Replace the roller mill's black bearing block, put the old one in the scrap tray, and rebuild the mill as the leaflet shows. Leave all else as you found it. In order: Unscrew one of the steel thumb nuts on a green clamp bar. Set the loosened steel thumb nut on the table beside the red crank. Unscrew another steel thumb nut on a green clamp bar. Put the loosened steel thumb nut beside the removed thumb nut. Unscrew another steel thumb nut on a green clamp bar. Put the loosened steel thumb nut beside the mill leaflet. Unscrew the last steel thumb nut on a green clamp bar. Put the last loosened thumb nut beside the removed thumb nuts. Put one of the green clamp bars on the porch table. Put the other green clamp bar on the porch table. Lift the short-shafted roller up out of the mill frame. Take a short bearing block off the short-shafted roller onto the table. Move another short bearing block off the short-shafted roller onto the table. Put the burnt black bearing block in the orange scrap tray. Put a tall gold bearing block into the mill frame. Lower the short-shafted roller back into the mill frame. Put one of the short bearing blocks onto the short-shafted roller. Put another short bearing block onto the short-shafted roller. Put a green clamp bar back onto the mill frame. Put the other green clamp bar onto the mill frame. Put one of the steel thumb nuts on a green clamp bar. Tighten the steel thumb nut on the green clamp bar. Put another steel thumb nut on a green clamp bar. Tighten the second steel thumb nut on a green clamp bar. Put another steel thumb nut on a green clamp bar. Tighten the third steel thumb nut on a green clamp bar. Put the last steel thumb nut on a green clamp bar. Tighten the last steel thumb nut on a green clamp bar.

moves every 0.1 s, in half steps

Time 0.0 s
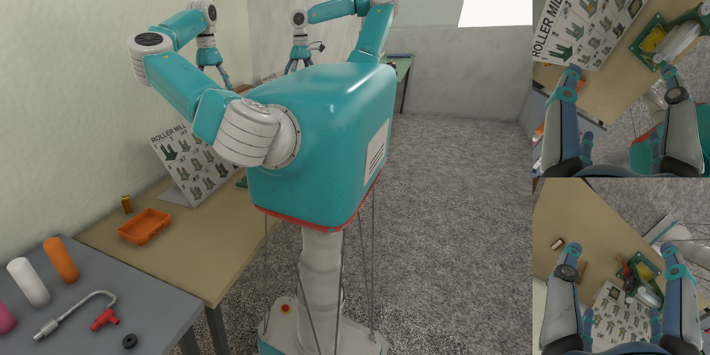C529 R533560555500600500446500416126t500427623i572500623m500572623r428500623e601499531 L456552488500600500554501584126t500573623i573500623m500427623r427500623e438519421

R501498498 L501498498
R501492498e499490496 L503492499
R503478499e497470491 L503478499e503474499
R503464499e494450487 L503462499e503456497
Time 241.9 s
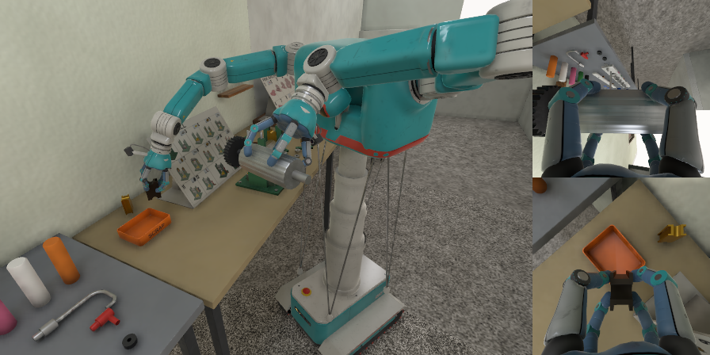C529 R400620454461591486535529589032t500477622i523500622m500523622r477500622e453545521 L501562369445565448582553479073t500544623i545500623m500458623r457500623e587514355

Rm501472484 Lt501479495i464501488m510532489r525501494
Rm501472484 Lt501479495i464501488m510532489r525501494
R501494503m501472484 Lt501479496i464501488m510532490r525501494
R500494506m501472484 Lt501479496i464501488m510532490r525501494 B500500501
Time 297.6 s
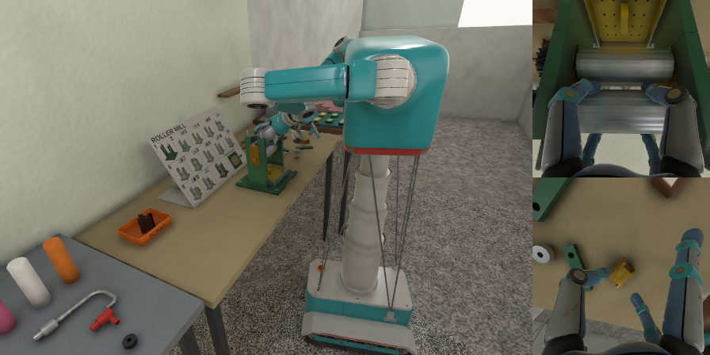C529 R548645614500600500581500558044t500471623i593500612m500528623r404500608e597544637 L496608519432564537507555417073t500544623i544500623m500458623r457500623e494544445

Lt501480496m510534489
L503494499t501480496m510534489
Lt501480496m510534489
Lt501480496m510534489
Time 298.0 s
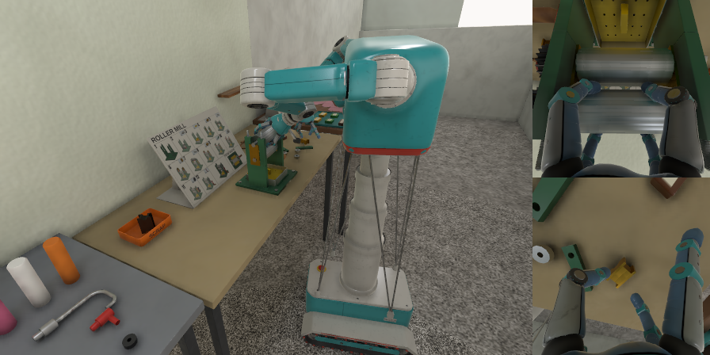C529 R548645614500600500581500558044t500471623i593500612m500528623r404500608e597544637 L496608519432564537507555417073t500544623i544500623m500458623r457500623e494544445

Lt501480496m510534489
Lt501480496m510534489
Lt501480496m510534489
Lt501480496m510534489
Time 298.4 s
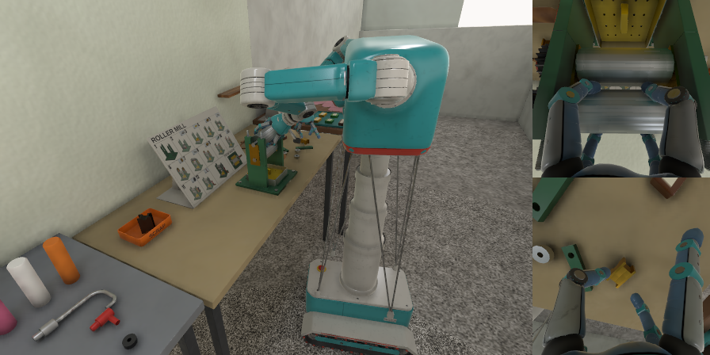C529 R548645614500600500581500558044t500471623i593500612m500528623r404500608e597544637 L496608519432564537507555417073t500544623i544500623m500458623r457500623e494544445

Lt501480496m510534489
Lt501480496m510534489
L503498499500500500500t501486498i476500494m505524494r517500497
Lt500497500i494500500m502506500r504500500
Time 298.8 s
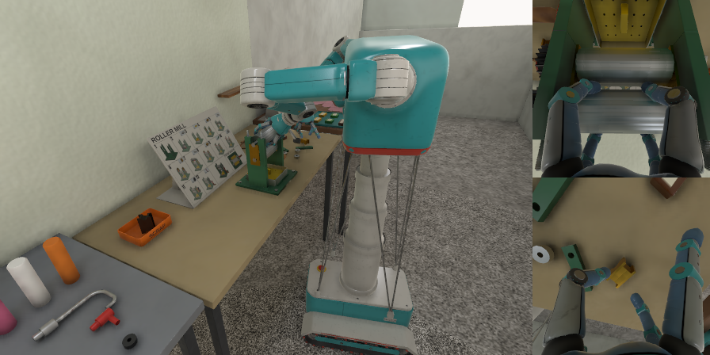C529 R548645614500600500581500558044t500471623i593500612m500528623r404500608e597544637 L496608519432564537507555417073t500544623i545500623m500458623r457500623e494544445

Lt500501500i501500500m500499500r499500500
Lt500502500i502500500m500498500r498500500
Lt500503500i503500500m500497500r497500500
Lt500505500i504500500m500494500r495500500
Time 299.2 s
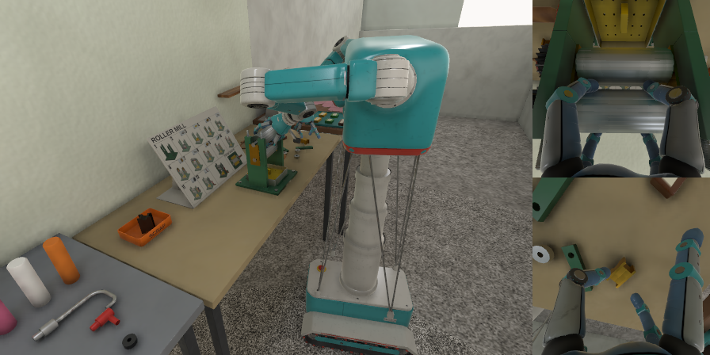C529 R548645614500600500581500558044t500471623i593500612m500528623r404500608e597544637 L496608519432564537507555417079t500547623i548500623m500455623r454500623e494544445

Lt500509500i509500500m500489500r490500500
Lt500507500r492500500
Lt500503500i504500500m500495500r495500500
hold
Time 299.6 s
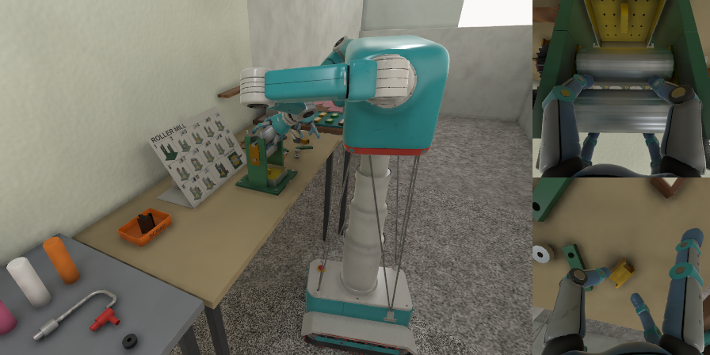C529 R548645614500600500581500558044t500471623i593500612m500528623r404500608e597544637 L496608519432564537507555417097t500555623i556500623m500445623r446500623e494544445

Li499500500
hold
hold
hold
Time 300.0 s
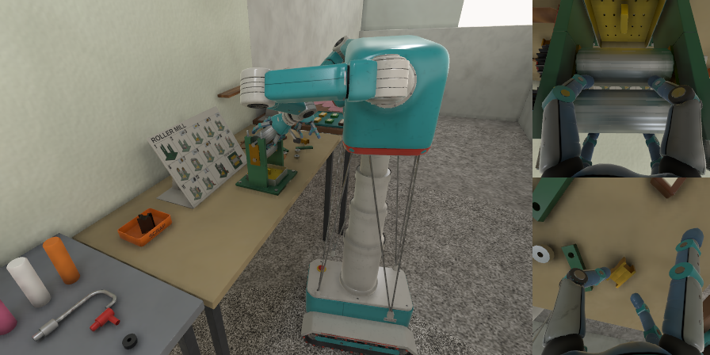C529 R548645614500600500581500558044t500471623i593500612m500528623r404500608e597544637 L496608519432564537507555417096t500555623i555500623m500445623r445500623e494544445

L513486494
L526470490497500501500
L537456483
L540448479500500500500
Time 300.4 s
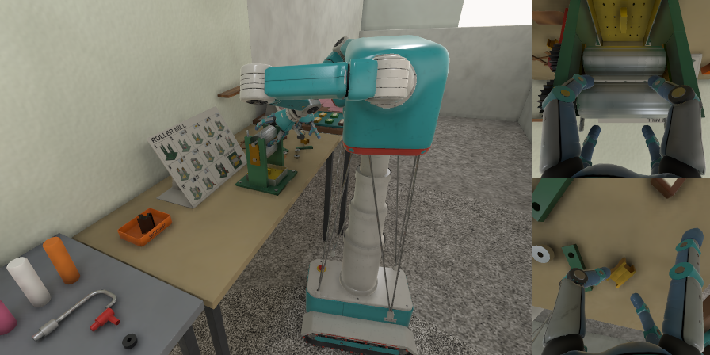C529 R548645614500600500581500558044t500471623i593500612m500528623r404500608e597544637 L500602517432564536506554416096t500555623i555500623m500445623r445500623e494541445

L523438480
L497428484
L464418488
L439414489e495442437
